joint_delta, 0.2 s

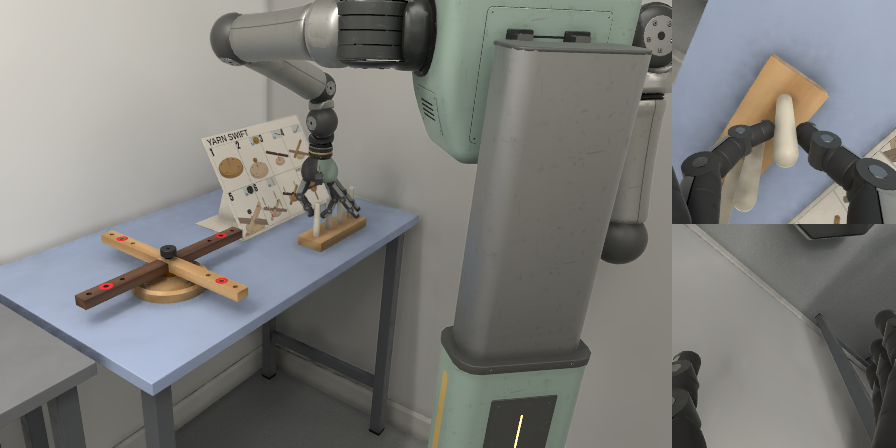R joints -15 2 -2 123 6 -108 -93, 366 -237 904, 1 0 -100, 0 100 0, 126, tips 0 -75 145, 23 74 147, 0 74 147, -23 74 147. L joints 83 40 -110 96 -66 -8 40, 506 236 923, 0 1 -100, 25 97 1, 14, tips 0 17 145, 23 -100 132, 0 -14 147, -23 -100 132. Torso joints 886. Base. Camera -853 467 1477, 90 -19 -39, -18 -98 5

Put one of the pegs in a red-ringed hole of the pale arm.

L502501501502498501501486t500481491i500502501m500530482r500502502
